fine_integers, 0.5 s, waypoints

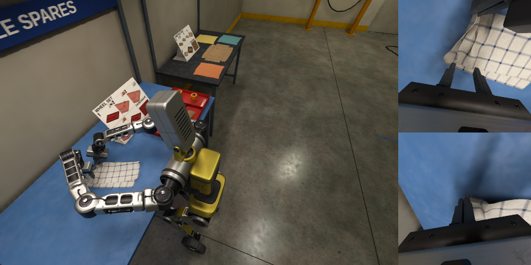R 614 119 26, 30 30 -90, -80 -43 -41, 2. L 557 226 65, 1 -2 -100, -88 -48 0, 42. Base. Camera -219 475 1005, 25 -63 -74, -93 -37 0
61427,11921,2596,-23489,13571,-1590,185,55661,22553,6494,26915,-16052,267,4159,0,0,0

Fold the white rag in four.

61424,11916,2586,-23504,13560,-1590,0,54917,22151,4925,26907,-16053,250,3859,-19,-1,-1
